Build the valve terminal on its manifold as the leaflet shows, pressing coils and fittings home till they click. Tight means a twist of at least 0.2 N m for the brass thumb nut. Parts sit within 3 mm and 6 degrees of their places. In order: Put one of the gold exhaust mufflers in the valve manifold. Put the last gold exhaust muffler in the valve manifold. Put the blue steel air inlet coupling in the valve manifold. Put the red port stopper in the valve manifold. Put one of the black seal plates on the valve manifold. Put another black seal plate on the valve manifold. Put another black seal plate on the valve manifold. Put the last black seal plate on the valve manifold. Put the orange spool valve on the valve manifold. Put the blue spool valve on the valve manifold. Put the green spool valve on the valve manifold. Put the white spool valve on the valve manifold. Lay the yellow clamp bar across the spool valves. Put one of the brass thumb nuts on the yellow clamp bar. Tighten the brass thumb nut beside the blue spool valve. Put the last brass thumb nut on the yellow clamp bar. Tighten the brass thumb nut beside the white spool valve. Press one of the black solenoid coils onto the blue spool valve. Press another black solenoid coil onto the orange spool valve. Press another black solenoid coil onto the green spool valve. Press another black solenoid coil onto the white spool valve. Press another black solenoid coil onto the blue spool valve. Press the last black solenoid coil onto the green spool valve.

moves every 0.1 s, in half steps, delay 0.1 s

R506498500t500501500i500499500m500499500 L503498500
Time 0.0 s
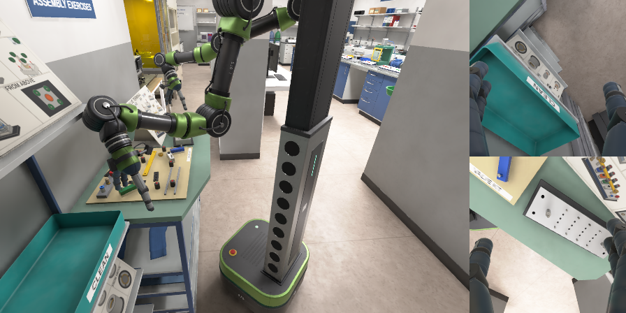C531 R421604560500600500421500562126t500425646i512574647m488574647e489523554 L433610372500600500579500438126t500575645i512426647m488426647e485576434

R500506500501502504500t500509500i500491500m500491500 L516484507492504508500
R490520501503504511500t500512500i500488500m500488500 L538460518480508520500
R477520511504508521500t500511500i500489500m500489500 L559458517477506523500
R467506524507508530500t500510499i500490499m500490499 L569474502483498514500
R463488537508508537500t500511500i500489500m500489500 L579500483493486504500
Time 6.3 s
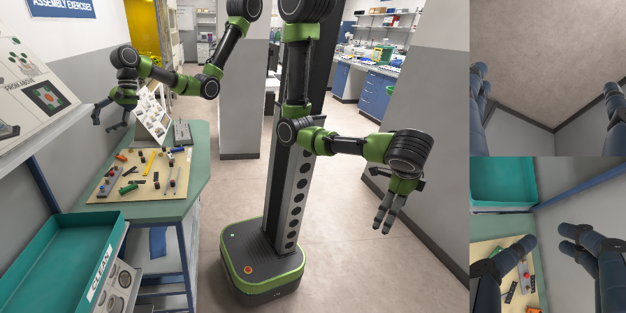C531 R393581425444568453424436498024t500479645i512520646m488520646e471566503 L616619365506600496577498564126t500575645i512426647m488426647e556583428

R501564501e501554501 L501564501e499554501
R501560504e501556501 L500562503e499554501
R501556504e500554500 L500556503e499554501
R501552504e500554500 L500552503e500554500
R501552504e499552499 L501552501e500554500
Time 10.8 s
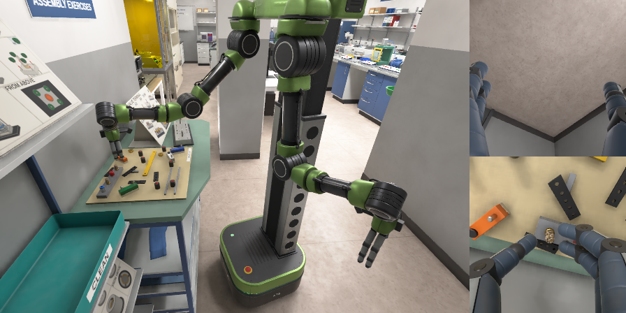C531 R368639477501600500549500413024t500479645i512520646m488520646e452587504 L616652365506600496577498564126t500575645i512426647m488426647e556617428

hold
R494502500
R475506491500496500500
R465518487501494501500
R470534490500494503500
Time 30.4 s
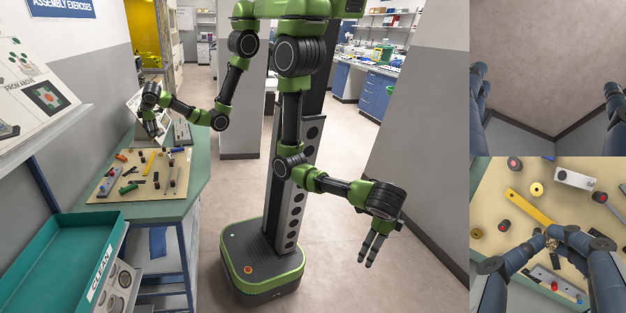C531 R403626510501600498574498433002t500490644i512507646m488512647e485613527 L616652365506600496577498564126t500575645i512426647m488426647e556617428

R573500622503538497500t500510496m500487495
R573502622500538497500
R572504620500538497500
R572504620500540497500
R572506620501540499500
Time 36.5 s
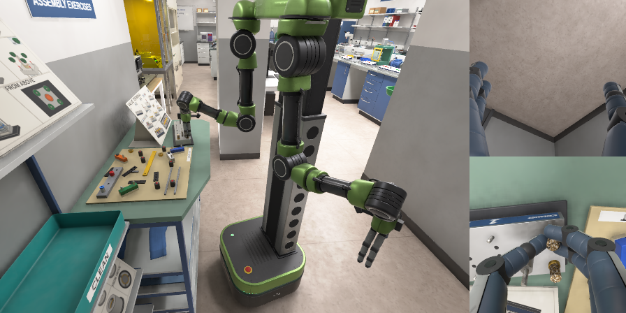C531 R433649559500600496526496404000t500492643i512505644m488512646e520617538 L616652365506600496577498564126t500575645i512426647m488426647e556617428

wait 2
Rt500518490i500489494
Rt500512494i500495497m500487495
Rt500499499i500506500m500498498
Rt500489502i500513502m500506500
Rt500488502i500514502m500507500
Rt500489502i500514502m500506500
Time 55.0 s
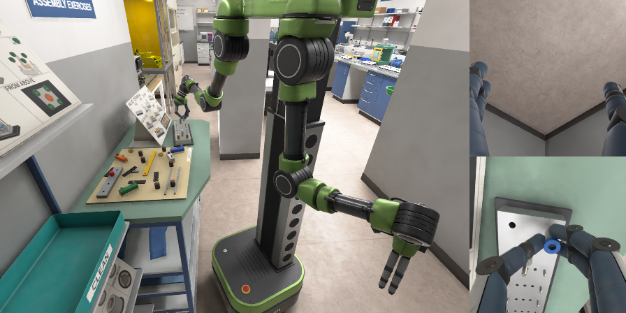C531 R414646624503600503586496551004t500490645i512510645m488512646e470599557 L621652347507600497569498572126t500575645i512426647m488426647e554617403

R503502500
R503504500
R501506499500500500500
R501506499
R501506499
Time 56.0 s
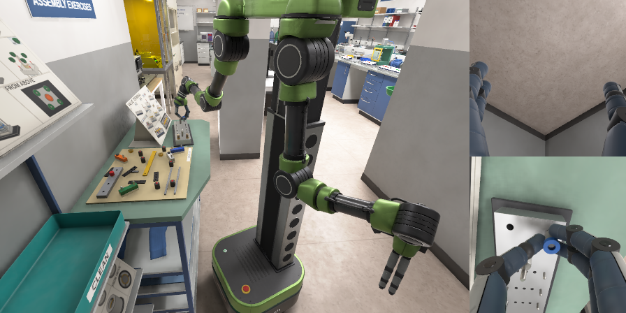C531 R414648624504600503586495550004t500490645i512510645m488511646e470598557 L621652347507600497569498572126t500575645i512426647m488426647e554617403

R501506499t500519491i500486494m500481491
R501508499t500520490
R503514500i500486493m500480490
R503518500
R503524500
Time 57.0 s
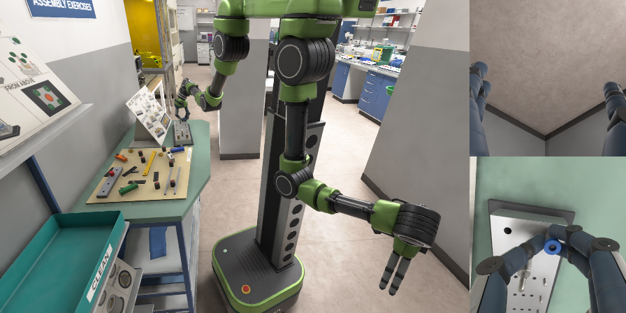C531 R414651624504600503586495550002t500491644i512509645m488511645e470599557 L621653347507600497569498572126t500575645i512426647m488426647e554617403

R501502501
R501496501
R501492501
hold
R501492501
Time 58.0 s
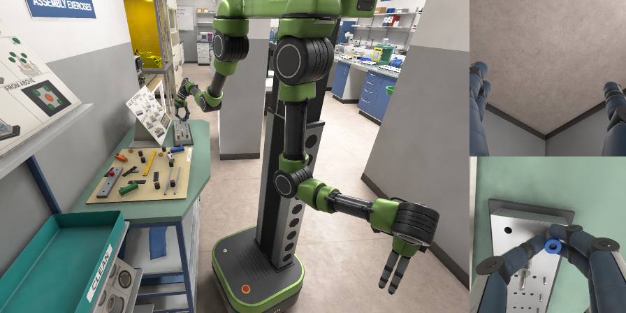C531 R414650624504600502586495550004t500490644i512510646m488512646e470599557 L620652347507600497569498572126t500575645i512426647m488426647e554617403

Rt500498500i500503500m500503500
Rt500498500i500504500m500504500
Rt500493500i500507500m500506500
Rt500492500i500507500m500507499
Rm500504500
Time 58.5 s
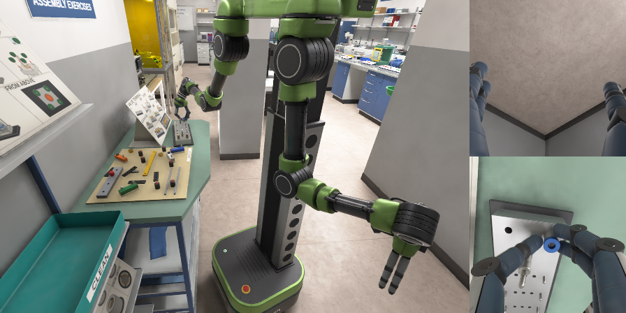C531 R414649624504600503586495550018t500483645i512516646m488518647e470598557 L621652347507600497569498572126t500575645i512426647m488426647e554617403

Rt500497501i500503501m500501500
hold
R503492497
R503480497
R501456499
R501432499
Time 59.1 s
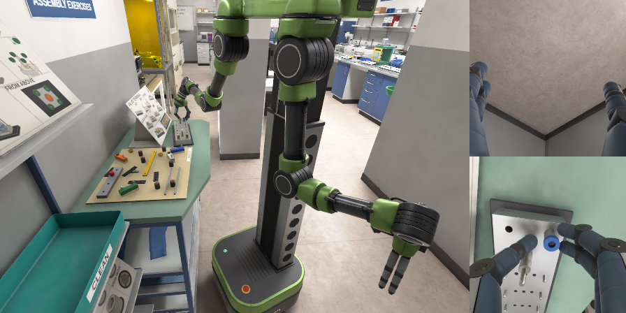C531 R414648624504600502586495550023t500479646i512519647m488520646e470599557 L621652347507600497569498572126t500575645i512426647m488426647e554617403

R496416484
R487412453499498501500
R477426418499496501500
R469446390499494501500
R465466371500494500500
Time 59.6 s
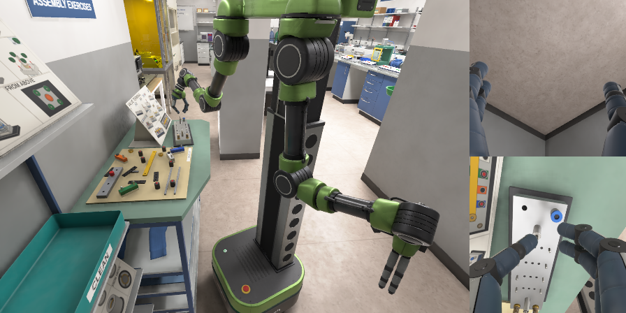C531 R411632616503600503586496551023t500479646i512519647m488520646e469601553 L621652347507600497569498572126t500575645i512426647m488426647e554617403

R462478363500494500500
R461486361497494500500
R461490361497494500500
R461492361497494500500
R461492361499494501500
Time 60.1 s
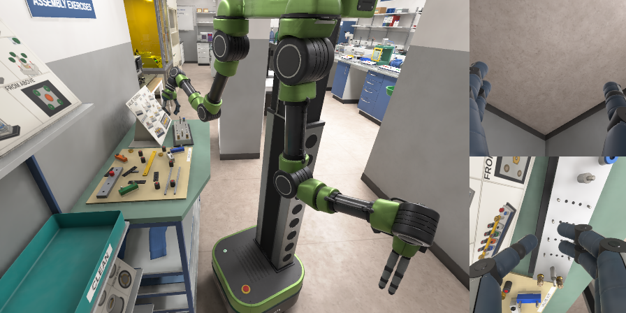C531 R403628587503600503583496555023t500480646i512519647m488520646e470608537 L621652347507600497569498572126t500575645i512426647m488426647e554617403

R461494361499494501500
R461496361499494501500
R461498361497494503500
R461498361497494503500
R461500361499492501500
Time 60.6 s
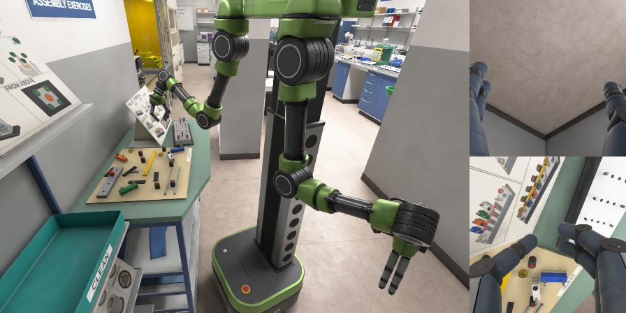C531 R394627558502600502581497559023t500480646i512519647m488520646e471612525 L621652347507600497569498572126t500575645i512426647m488426647e554617403

R461500361499492501500
R461502361
R461502361497494503500
R462504363496494501500
R462506363497494500500
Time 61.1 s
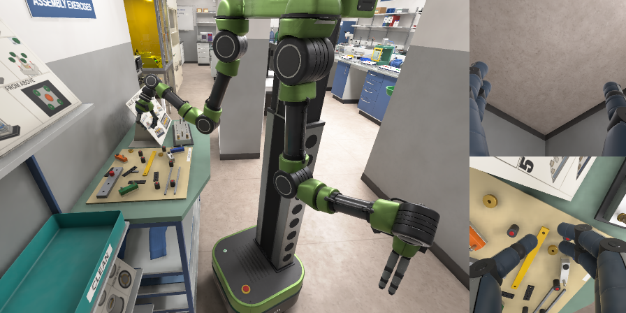C531 R385627529502600502578497562023t500480646i512519647m488520646e470613516 L621652347507600497569498572126t500575645i512426647m488426647e554617403

R462508363499494501500
R459508363499494501500
R461510364497494503500
R462512363497494503500
R462516363497492503500
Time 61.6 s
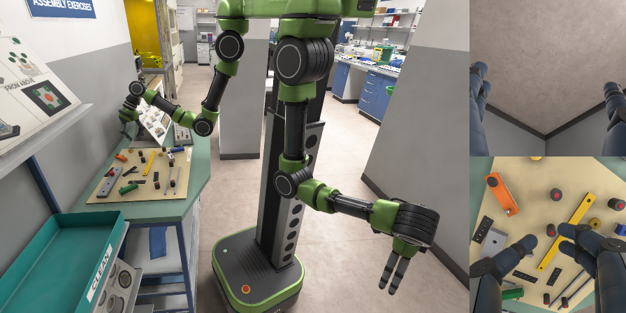C531 R376629500501600501575498566023t500480646i512519647m488520646e465611508 L621652347507600497569498572126t500575645i512426647m488426647e554617403

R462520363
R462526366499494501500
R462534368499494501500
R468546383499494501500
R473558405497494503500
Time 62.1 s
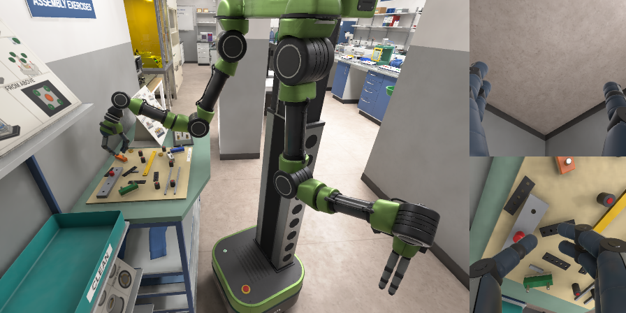C531 R368635471501600501572499569023t500480646i512519647m488520646e458608499 L621652347507600497569498572126t500575645i512426647m488426647e554617403

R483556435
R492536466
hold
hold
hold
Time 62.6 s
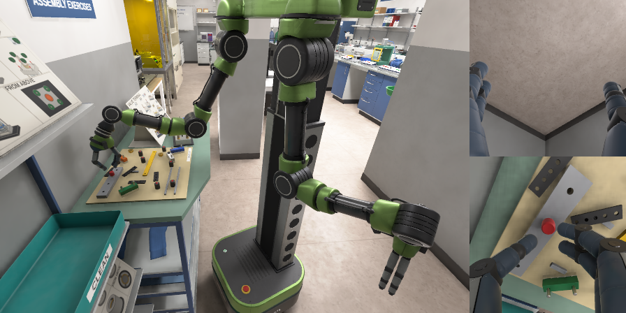C531 R365643460500600500571500571023t500480646i512519647m488520646e458607496 L621652347507600497569498572126t500575645i512426647m488426647e554617403

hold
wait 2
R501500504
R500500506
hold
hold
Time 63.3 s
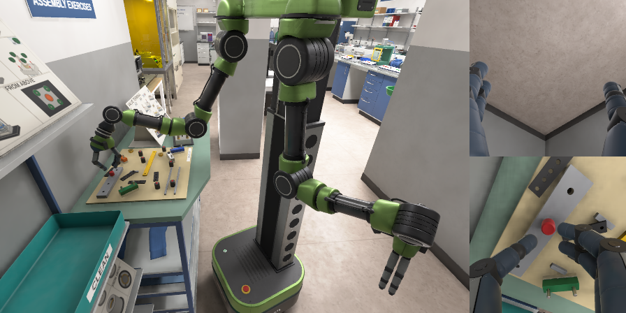C531 R365644460500600500571500571023t500480646i512519647m488520646e458607496 L621652347507600497569498572126t500575645i512426647m488426647e554617403

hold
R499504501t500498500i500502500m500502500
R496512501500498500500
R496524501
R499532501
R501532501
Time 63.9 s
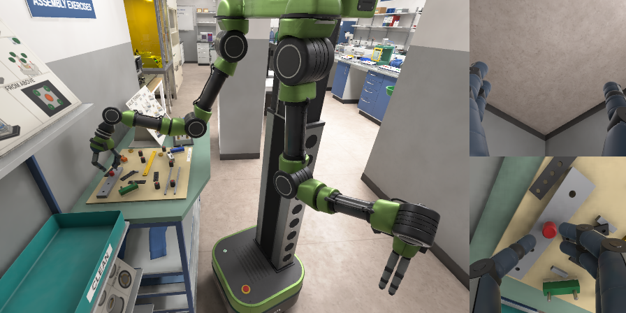C531 R364646460500600500570500571026t500478646i512521647m488521646e457607496 L621652347507600497569498572126t500575645i512426647m488426647e554617403

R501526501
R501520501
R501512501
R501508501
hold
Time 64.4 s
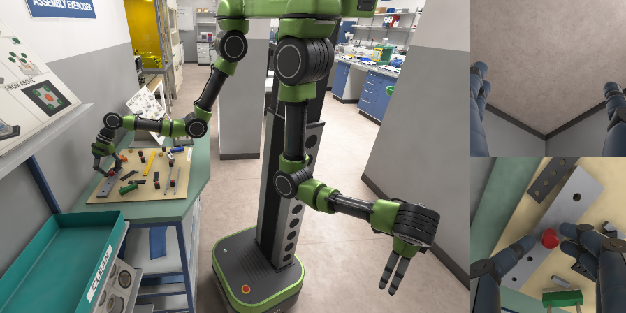C531 R364651460500600500570500571027t500478646i512521647m488521647e458608497 L621652347507600497569498572126t500575645i512426647m488426647e554617403

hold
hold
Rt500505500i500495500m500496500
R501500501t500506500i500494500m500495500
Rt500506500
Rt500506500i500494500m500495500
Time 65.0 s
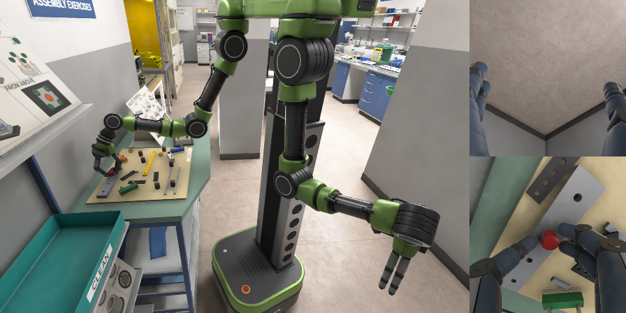C531 R364652460500600500570500571018t500482646i512517647m488518647e458608497 L621652347507600497569498572126t500575645i512426647m488426647e554617403

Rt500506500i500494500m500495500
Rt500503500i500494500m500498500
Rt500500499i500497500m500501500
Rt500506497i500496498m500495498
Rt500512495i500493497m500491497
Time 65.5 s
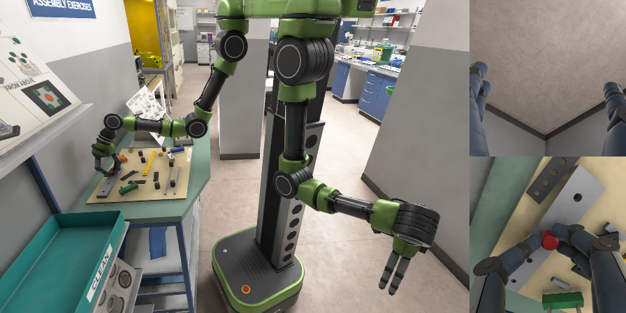C531 R364652460500600500570500571012t500485646i512512648m488517647e458608497 L621652347507600497569498572126t500575645i512426647m488426647e554617403

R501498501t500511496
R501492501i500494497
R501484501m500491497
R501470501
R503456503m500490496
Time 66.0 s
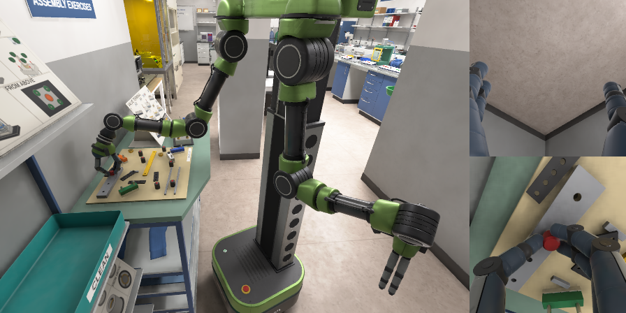C531 R364650460500600500570500571009t500487645i512511646m488516647e458608497 L621652347507600497569498572126t500575645i512426647m488426647e554617403

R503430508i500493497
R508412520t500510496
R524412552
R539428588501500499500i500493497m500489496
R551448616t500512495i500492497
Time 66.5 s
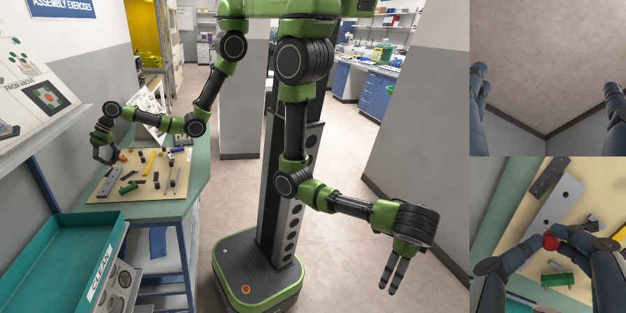C531 R366636465500600500570500571009t500487645i512511646m488516646e458608499 L621652347507600497569498572126t500575645i512426647m488426647e554617403

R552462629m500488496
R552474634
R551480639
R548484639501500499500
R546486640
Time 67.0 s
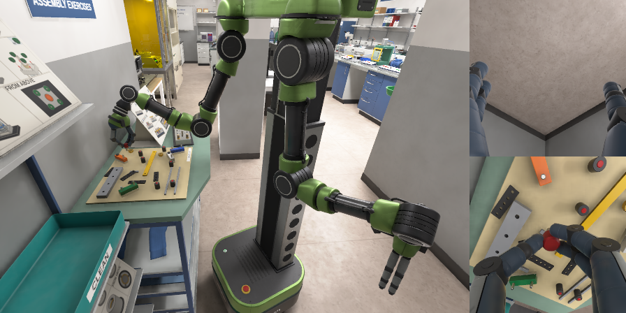C531 R376628492500600500570500571009t500488645i512511646m488516647e466612508 L621652347507600497569498572126t500575645i512426647m488426647e554617403

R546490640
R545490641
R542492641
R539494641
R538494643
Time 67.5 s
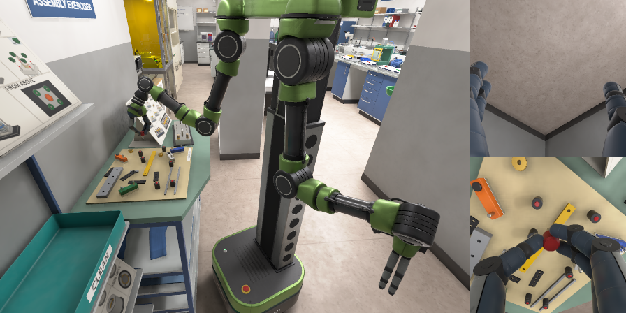C531 R385626521500600500570500571009t500488645i512511646m488516647e471613516 L621652347507600497569498572126t500575645i512426647m488426647e554617403

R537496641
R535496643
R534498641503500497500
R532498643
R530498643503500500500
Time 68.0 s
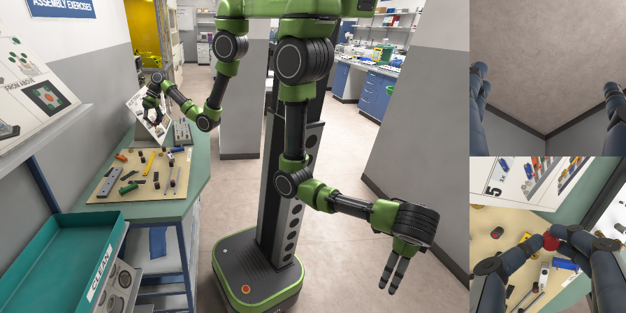C531 R393626551500600500570499571009t500488645i512511646m488516647e469611526 L621652347507600497569498572126t500575645i512426647m488426647e554617403

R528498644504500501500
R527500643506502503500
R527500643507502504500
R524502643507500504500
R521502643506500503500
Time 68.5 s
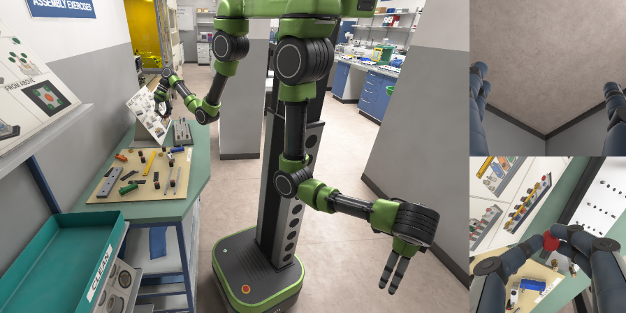C531 R398626581499600503571499571009t500488645i512511646m488516647e467606540 L621652347507600497569498572126t500575645i512426647m488426647e554617403

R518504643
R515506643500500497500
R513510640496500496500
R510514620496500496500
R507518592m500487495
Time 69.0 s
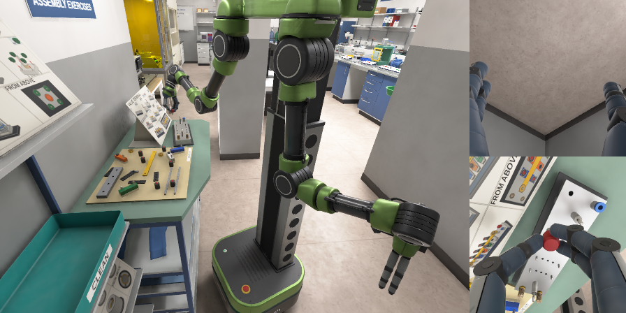C531 R401628611500600502570498571009t500488645i512511646m488516647e462595558 L621652347507600497569498572126t500575645i512426647m488426647e554617403

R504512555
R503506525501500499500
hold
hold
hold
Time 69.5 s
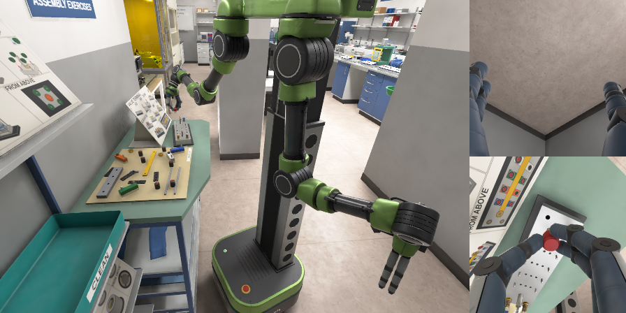C531 R402630621501600502570498571009t500488645i512511646m488516647e461591563 L621652347507600497569498572126t500575645i512426647m488426647e554617403

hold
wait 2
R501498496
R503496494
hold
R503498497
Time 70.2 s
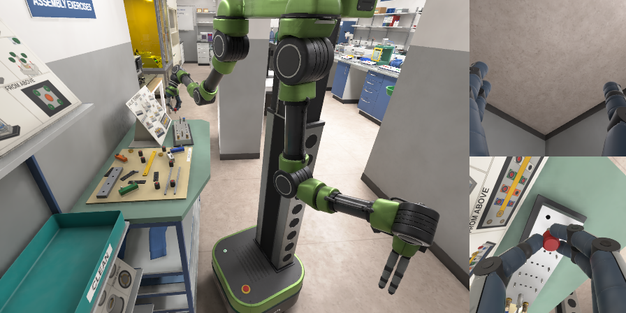C531 R402630620501600502570498571009t500488645i512511646m488516647e461591562 L621652347507600497569498572126t500575645i512426647m488426647e554617403

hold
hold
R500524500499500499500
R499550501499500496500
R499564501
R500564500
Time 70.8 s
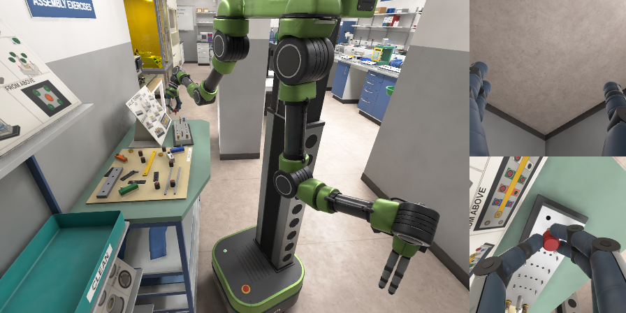C531 R401635621503600501570497571009t500488645i512511646m488516647e461591562 L621652347507600497569498572126t500575645i512426647m488426647e554617403

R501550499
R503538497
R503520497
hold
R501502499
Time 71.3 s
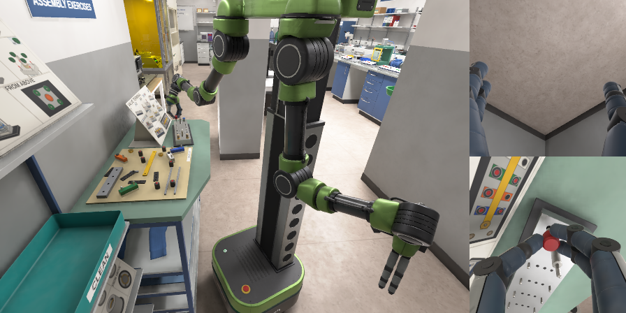C531 R401644621503600501570497571009t500488645i512511646m488516647e461591562 L621652347507600497569498572126t500575645i512426647m488426647e554617403

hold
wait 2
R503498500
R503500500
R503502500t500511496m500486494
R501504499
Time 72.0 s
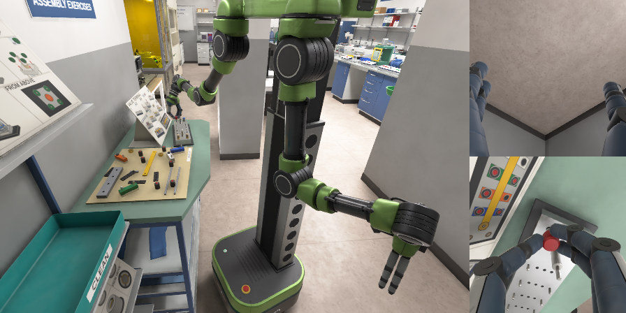C531 R401645621503600501570497571008t500487645i512511646m488515646e461591562 L621652347507600497569498572126t500575645i512426647m488426647e554617403

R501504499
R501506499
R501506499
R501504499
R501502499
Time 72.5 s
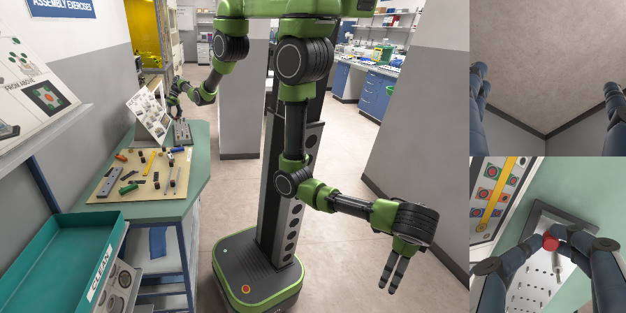C531 R401646621503600501570497571009t500487645i512511646m488515646e461591562 L621652347507600497569498572126t500575645i512426647m488426647e554617403

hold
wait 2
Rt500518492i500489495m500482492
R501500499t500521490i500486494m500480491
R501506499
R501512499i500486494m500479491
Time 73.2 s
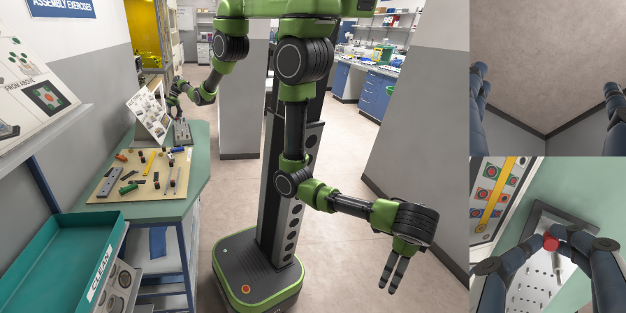C531 R401647621503600501570497571008t500488645i512510646m488515646e461591562 L621652347507600497569498572126t500575645i512426647m488426647e554617403

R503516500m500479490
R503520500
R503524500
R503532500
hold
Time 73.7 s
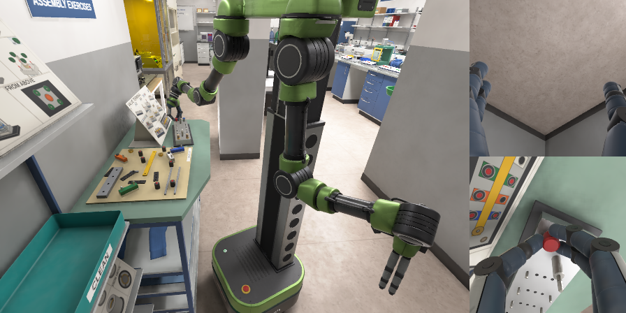C531 R401649621503600502570497571007t500488645i512510646m488515645e461591562 L621653347507600497569498572126t500575645i512426647m488426647e554617403

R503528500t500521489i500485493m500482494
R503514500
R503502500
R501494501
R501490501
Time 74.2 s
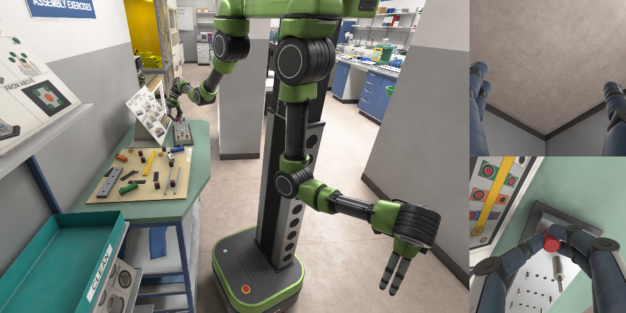C531 R401649620503600502570497571007t500489644i512510645m488515646e461591562 L621653347507600497569498572126t500575645i512426647m488426647e554617403

R503490500
R503490500
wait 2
Rt500517492i500488495m500486495
Rt500506498i500496499m500495499
Rt500499500i500501500m500501500
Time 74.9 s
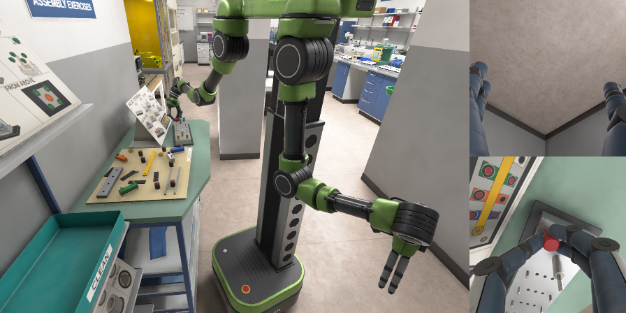C531 R401648620503600501570497571008t500488645i512510646m488516647e461592561 L620652347507600497569498572126t500575645i512426647m488426647e554617403

Rt500498500i500502500m500502500
Rt500497499i500503499m500503499
Rt500497499i500504499m500504499
Rt500495500i500507500m500504500
Rt500495501i500507501m500502501
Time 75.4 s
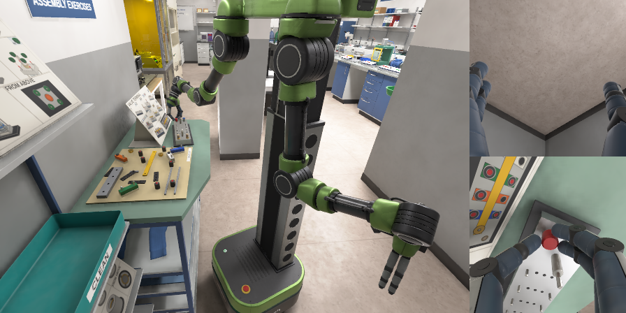C531 R401648621503600502570497571018t500483645i512515646m488520646e461591562 L621652347507600497569498572126t500575645i512426647m488426647e554617403

R501498499
R501486499m500499500
R501470499
R501444499
R501428496501498501500
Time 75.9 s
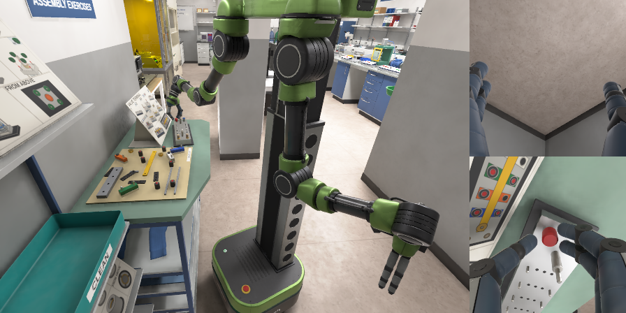C531 R401644621503600501570497571024t500479645i512519646m488520647e461591562 L621652347507600497569498572126t500575645i512426647m488426647e554617403

R504432484503488503500
R506448472508476506500
R507470459521466513500
R507482451535462521500
R509490441545456526500
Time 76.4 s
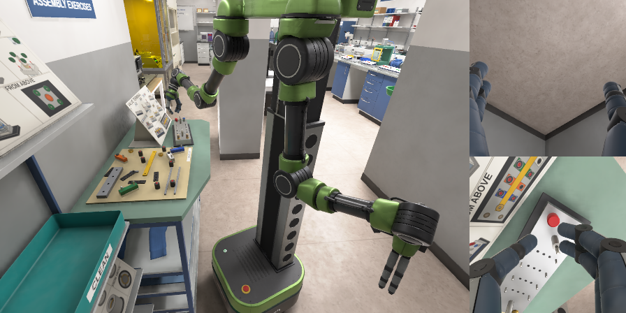C531 R402634615495599512558493581024t500479645i512520646m488520647e464597555 L621652347507600497569498572126t500575645i512426647m488426647e554617403

R507490434549450527500
R509492426551444523500
R506494421551442517500
R504496417548440511500
R502496414548438506500
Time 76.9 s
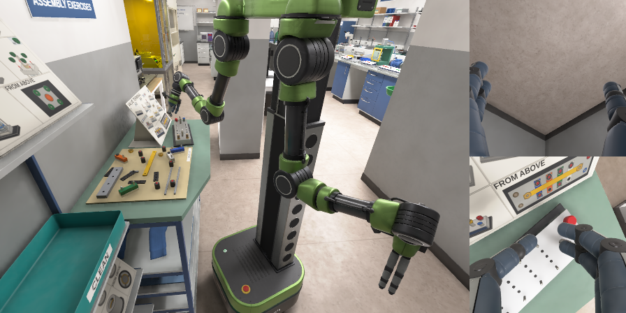C531 R402632601469586540526467591024t500479645i512520646m488520647e476611534 L621652347507600497569498572126t500575645i512426647m488426647e554617403

R499498411547436501500
R497498407547434499500
R496498405544432496500
R494498404542432492500
R492498401541432490500
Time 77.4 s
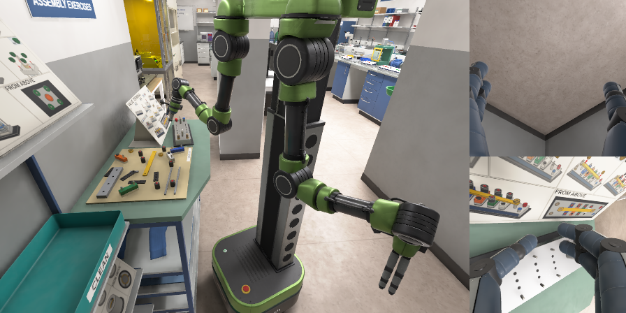C531 R401631582448572546484439577024t500479645i512520646m488520647e486616519 L621652347507600497569498572126t500575645i512426647m488426647e554617403

R489500401541432487500
R487500400540432486500
R485500400538432484500
R483500398537432483500
R482500400535430482500
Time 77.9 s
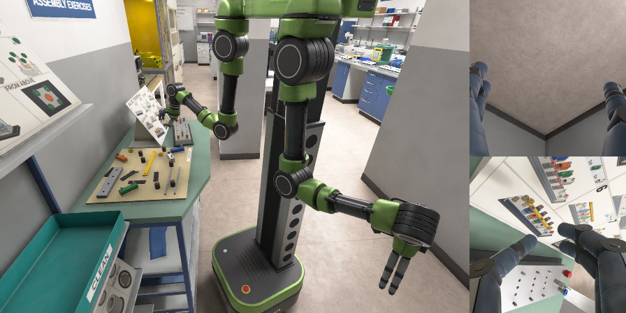C531 R398631560434566537447425539024t500479645i512520646m488520647e494617510 L621652347507600497569498572126t500575645i512426647m488426647e554617403

R479500400535430482500
R478500401537430483500
R475500401537432483500
R472500404538432482500
R469500404537432480500
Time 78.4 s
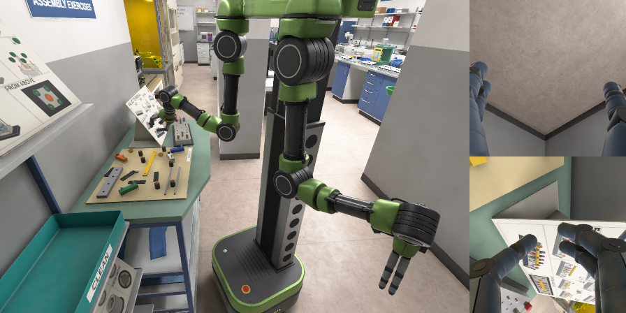C531 R392631539429567520430430486024t500479645i512520646m488520647e496617509 L621652347507600497569498572126t500575645i512426647m488426647e554617403

R468500405535430479500
R466502407535430479500
R466502409535432476500
R465502411535432476500
R465500414535434473500
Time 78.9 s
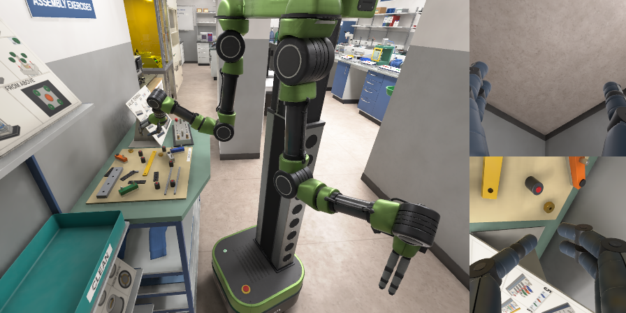C531 R385632518435576504440452436024t500479645i512520646m488520647e489617508 L621652347507600497569498572126t500575645i512426647m488426647e554617403

R465500417535434470500
R465500419535436468500
R463502424533436465500
R463502426531438460500
R463502432531440458500
